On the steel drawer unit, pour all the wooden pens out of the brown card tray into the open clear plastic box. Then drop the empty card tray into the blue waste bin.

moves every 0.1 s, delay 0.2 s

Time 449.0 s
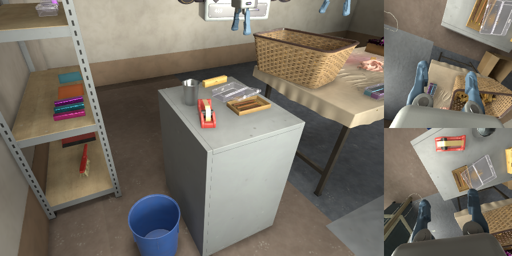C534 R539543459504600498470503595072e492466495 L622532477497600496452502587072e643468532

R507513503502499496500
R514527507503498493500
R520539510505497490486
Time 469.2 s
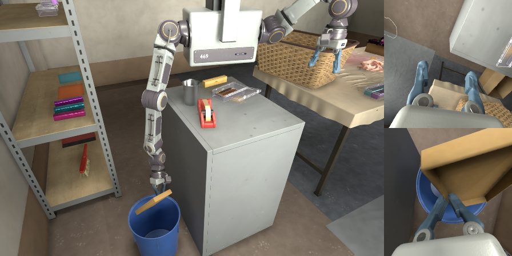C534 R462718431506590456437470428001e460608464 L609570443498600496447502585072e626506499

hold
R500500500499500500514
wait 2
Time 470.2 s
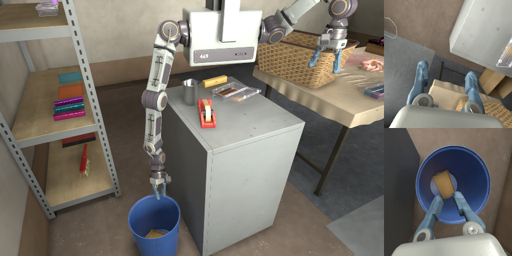C534 R462718431506589456437469429021e460608464 L609570443498600496447502585072e626506499

R499458504e469457462
R499446505500500500519e465448462
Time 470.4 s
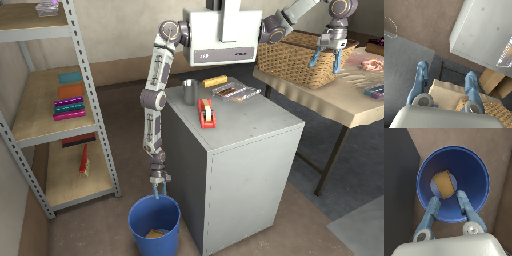C534 R462716432506589456437469429036e459607462 L609570443498600496447502585072e626506499

R499442506e467447469
R500450507500500500521e473456480
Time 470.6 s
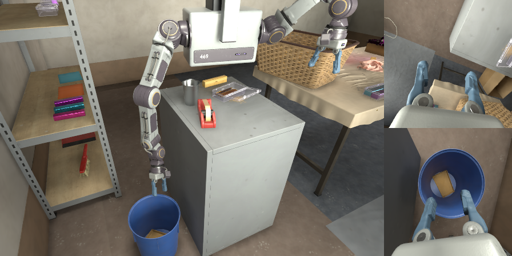C534 R461706433506589456437469429051e452596453 L609570443498600496447502585072e626506499

R501463505
R501477503
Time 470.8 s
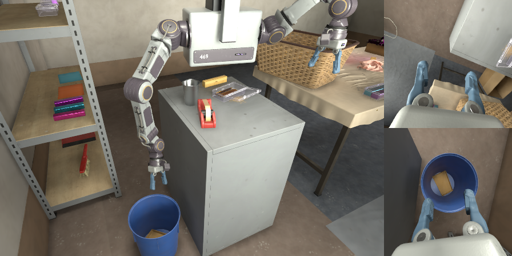C534 R461699434506589456437469429063e449592450 L609570443498600496447502585072e626506499

hold
hold
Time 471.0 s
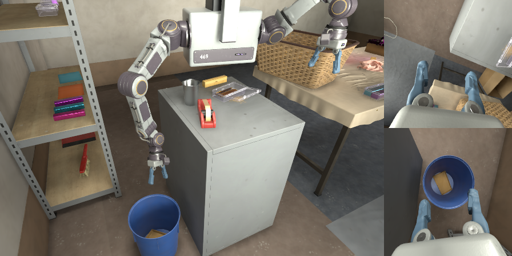C534 R461693435506589456437469429072e445585448 L609570443498600496447502585072e626506499

R500499500
hold
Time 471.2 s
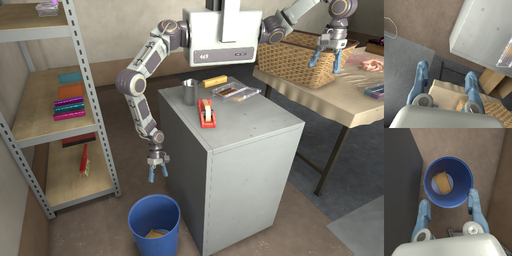C534 R461691435506589456437469429072e444583447 L609570443498600496447502585072e626506499

hold
hold
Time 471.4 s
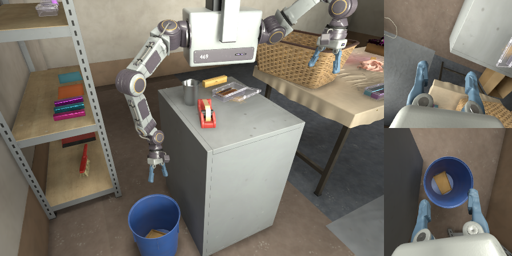C534 R461691435506589456437469429072e444583447 L609570443498600496447502585072e626506499

hold
hold
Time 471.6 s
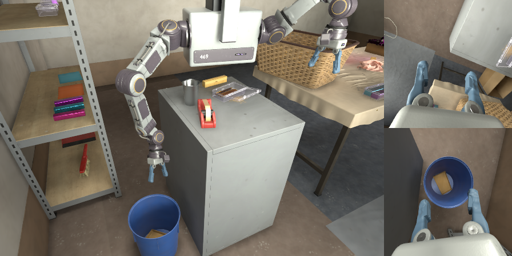C534 R461691435506589456437469429072e444583447 L609570443498600496447502585072e626506499

hold
hold
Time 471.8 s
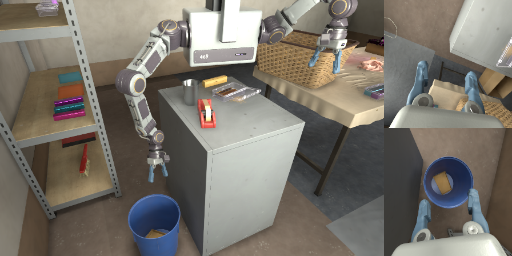C534 R461691435506589456437469429072e444583447 L609570443498600496447502585072e626506499

hold
hold
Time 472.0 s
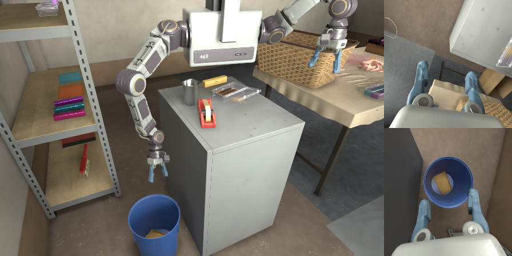C534 R461691435506589456437469429072e444583447 L609570443498600496447502585072e626506499

done
